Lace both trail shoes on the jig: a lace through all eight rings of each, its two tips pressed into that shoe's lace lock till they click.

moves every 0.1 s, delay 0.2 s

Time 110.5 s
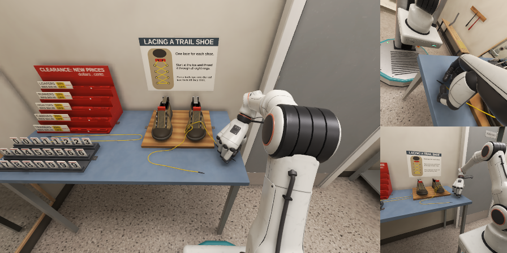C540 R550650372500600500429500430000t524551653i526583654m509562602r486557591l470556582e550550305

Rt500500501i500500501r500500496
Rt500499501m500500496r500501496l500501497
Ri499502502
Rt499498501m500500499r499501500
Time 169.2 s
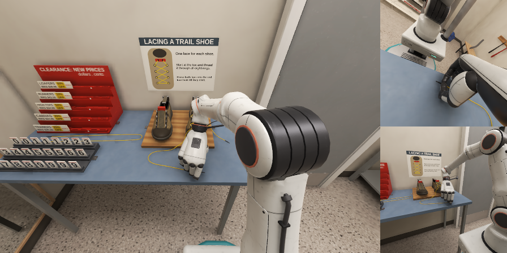C540 R510648351500600500473500404000t524558655i526575657m509561595r487557584l470557576e534543291

hold
R501500500m500502498r500502498l500501498
hold
R499493502504500500500
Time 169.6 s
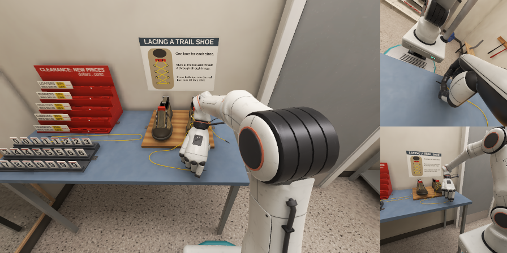C540 R511645351500600500473500404000t524558655i527575657m509562590r486558581l469559573e534543291

R495481507511499499500r499502499
R492469512518497499500
R491463516523496499500
R490464518523496500500
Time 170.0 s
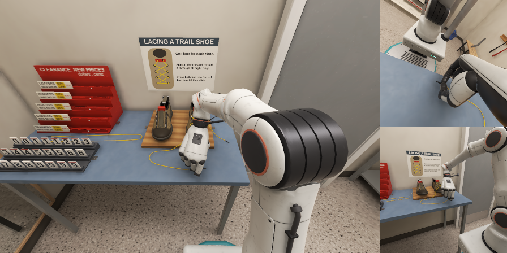C540 R509640354501599511474511404000t524558655i527575657m509563589r486560579l469559572e535540283

R490470519519496501500
R490477521514495501500
R489481524511494502500
R488487526507492503500
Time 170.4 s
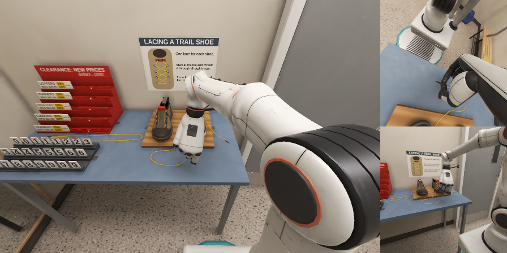C540 R505625364499591541480540410000t524558655i527575657m509563589r485561579l469559572e536538272

R487489529504491504500
R485492533502491505500
R484494537500489506500
R485496539499489506500
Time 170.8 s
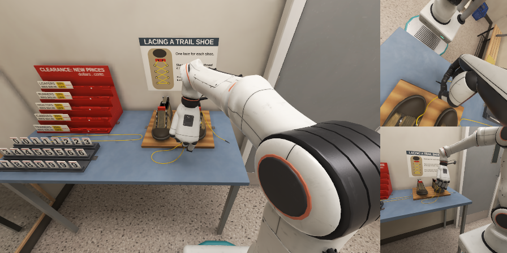C540 R498619377490588547489546412000t524558655i527575657m509563589r485561579l469559572e534540280

R489496536499491505500
R496494531499495504500
R507493525499500503500
R518491520499504502500
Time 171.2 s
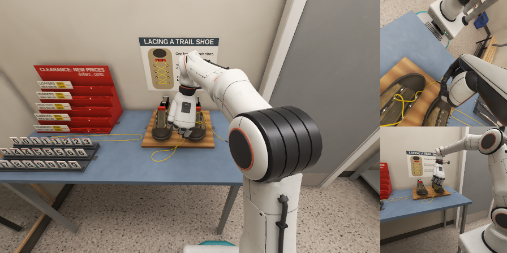C540 R491617393477588542499543410000t524558655i527575657m509563589r485561579l469559572e530547298

R527489517499508500500
R529493514498510500500
R525502511497510500500
R516514508498510500500
